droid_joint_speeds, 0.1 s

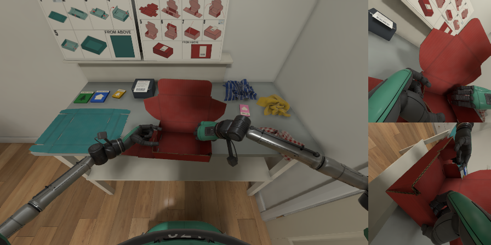R joints 40 47 -62 110 41 -49 -36, 477 -104 842, 51 -21 -83, 14 98 -17, 27, tips 17 33 123, 21 77 125, 4 74 125, -13 70 121, -27 72 109. L joints 6 42 -27 91 136 -33 -21, 457 115 874, -4 -98 -20, -100 4 0, 42, tips 20 -8 125, 18 -85 126, 6 -44 72, -10 -41 64, -21 -39 58. Torso joints 308. Base. Head 0 45. Camera 107 0 1361, 66 0 -75, 0 -100 0

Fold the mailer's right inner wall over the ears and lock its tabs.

[0.01, 0.01, 0.01, 0.02, 0.01, -0.01, 0.00, 0.88, 0.000, 0.007, -0.010, 0.000, 0.000, 0.000, 0.000, 0.000, 0.000, 0.000, 0.000, 0.000, 0.000, 0.000, 0.000, 0.00, 0.00, 0.00, 0.00, 0.00, 0.00, 0.00, 0.52, 0.000, 0.000, 0.000, 0.000, 0.000, 0.000, 0.000, 0.000, 0.000, 0.000, 0.000, 0.000, 0.000, 0.000, 0.000, 0.000, 0.000, 0.000, 0.00, 0.00, 0.00]
